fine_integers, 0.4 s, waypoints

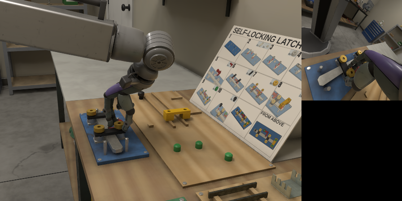R 378 547 46, 1 1 -100, -100 -7 -1, 29, tips 16 26 122, 24 69 123, 6 69 123, -8 31 78, -18 32 71. Base. Camera 919 89 376, -64 68 -35, 72 69 3
37836,54677,4604,-22895,21304,21,2893,1555,2551,12169,2377,6941,12253,581,6945,12291,-835,3115,7809,-1844,3234,7057,0,0,0

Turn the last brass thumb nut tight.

37817,54778,4708,-27951,14313,26,2127,1454,2951,12169,2377,6442,12253,581,6445,12291,-835,3102,7769,-1816,3268,7056,7,-4,-2
